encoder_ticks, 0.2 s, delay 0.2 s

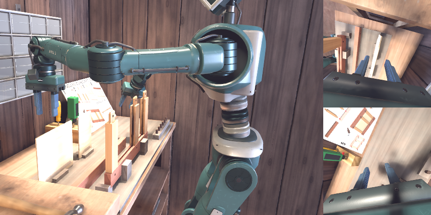R joints 76 51 -95 117 43 -83 -54, 483 -238 956, 48 -23 -85, -74 -62 -25, 45. L joints 84 34 -79 66 82 -95 -59, 583 250 1034, 0 0 -100, 100 0 0, 45. Torso joints 466. Base. Camera 51 1006 1279, 19 -95 -24, -98 -21 5
2916,2626,966,3380,2533,1099,1439,45,3004,2436,1154,2799,2982,962,1378,45,466,0,0,2048

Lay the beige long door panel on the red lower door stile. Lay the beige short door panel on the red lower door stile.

2969,2422,1050,3170,2738,1001,1516,45,2994,2447,1153,2791,2978,974,1355,45,463,0,0,2048
